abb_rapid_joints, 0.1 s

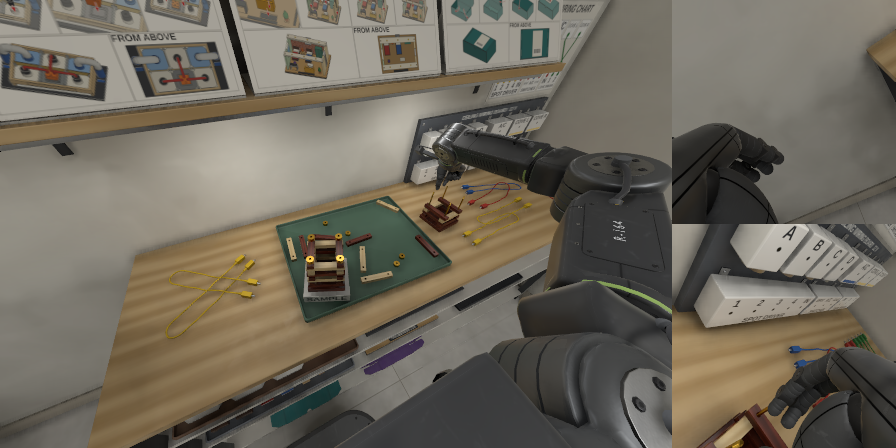R joints 107 69 -119 72 63 -68 78, 540 -602 150, 0 -1 -100, 39 -92 1, 22, tips 13 22 104, 20 57 105, 5 56 105, -8 34 55, -18 33 50. L joints 36 116 -48 113 89 -39 28, 401 519 204, 0 0 -100, -97 -26 0, 81, tips 13 10 103, 18 -89 104, 3 -90 105, -11 -90 102, -24 -88 86. Torso joints 709. Base. Head -25 44. Camera 127 -35 564, 65 -30 -69, -42 -91 0
T_ROB_R: MoveAbsJ [106.9,69.4,-118.7,71.9,62.5,-67.8,77.9], vmax, fine, tool0;
T_ROB_R: g_MoveTo 22.1;
T_ROB_R: Set_thumb [12.8,21.8,104.1];
T_ROB_R: Set_index [20.0,57.0,105.4];
T_ROB_R: Set_middle [5.3,56.1,104.7];
T_ROB_R: Set_ring [-7.9,33.8,54.8];
T_ROB_R: Set_little [-17.9,32.9,49.9];
T_ROB_L: MoveAbsJ [35.7,115.9,-47.8,113.3,88.6,-39.5,28.4], vmax, fine, tool0;
T_ROB_L: g_MoveTo 80.6;
T_ROB_L: Set_thumb [12.7,10.4,103.3];
T_ROB_L: Set_index [17.7,-89.0,104.2];
T_ROB_L: Set_middle [3.3,-89.5,105.2];
T_ROB_L: Set_ring [-10.5,-90.1,102.1];
T_ROB_L: Set_little [-23.6,-87.9,85.7];
Set_torso [709.4];
Set_base [0.0,0.0,0.0];
Set_head [-25.0,43.9];

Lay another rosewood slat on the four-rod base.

T_ROB_R: MoveAbsJ [107.4,72.7,-117.6,80.8,61.8,-64.3,71.5], vmax, fine, tool0;
T_ROB_R: g_MoveTo 22.3;
T_ROB_R: Set_thumb [13.0,21.7,104.1];
T_ROB_R: Set_middle [5.3,55.8,104.7];
T_ROB_R: Set_ring [-7.9,33.8,54.9];
T_ROB_R: Set_little [-17.4,33.1,49.8];
T_ROB_L: MoveAbsJ [35.7,115.9,-47.8,113.3,88.6,-39.5,28.5], vmax, fine, tool0;
T_ROB_L: Set_thumb [12.6,10.3,103.3];
Set_base [0.0,-0.1,0.0];
